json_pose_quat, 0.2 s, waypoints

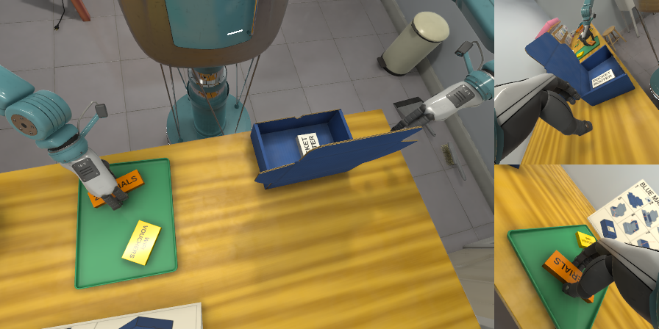R 434 -293 839, 2 1 -100, 95 32 2, 36, tips 15 19 124, 21 69 125, 4 69 125. L 453 406 963, 6 -16 -99, -34 93 -17, 52, tips 15 -13 124, 21 -80 125, 4 -80 126. Base. Camera 620 -91 1449, -28 19 -94, 23 97 12
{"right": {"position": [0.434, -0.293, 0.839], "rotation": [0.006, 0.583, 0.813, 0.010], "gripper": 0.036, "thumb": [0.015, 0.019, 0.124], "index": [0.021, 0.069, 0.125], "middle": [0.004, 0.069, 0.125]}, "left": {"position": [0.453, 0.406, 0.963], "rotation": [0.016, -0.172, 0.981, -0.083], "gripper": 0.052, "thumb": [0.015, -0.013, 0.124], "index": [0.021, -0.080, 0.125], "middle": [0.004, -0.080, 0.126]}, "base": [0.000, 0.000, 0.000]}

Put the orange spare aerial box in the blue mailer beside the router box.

{"right": {"position": [0.434, -0.292, 0.852], "rotation": [0.007, 0.581, 0.814, 0.010], "gripper": 0.021, "thumb": [0.016, 0.029, 0.123], "index": [0.021, 0.063, 0.124], "middle": [0.004, 0.067, 0.124]}}
